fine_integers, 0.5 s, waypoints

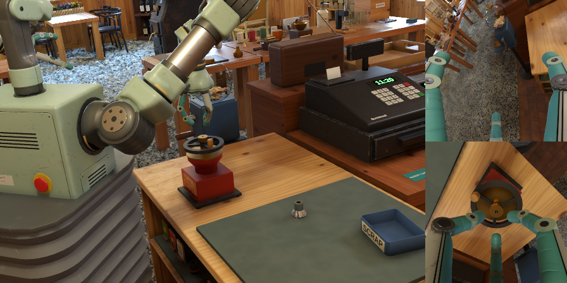R 434 -219 1120, 0 0 -100, 61 79 0, 40, tips 0 -28 146, 24 14 147, -24 14 147. L 419 239 1302, 82 -29 -50, -39 -91 -11, 142, tips 0 82 147, 71 -41 147, -71 -41 147. Base. Camera -832 -773 1590, 86 36 -36, 35 -93 -10
43417,-21877,112036,10203,29704,-42,4015,0,-2845,14626,2411,1397,14682,-2410,1408,14682,41911,23887,130160,25607,-6101,15149,14210,0,8201,14657,7109,-4105,14652,-7109,-4104,14653,0,0,0

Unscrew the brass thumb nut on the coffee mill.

43527,-21815,107008,8373,30306,48,3564,0,-2596,14658,2311,1278,14657,-2240,1242,14655,41939,23871,130154,25619,-6107,15138,14210,0,8202,14656,7110,-4106,14652,-7110,-4105,14652,7,12,1
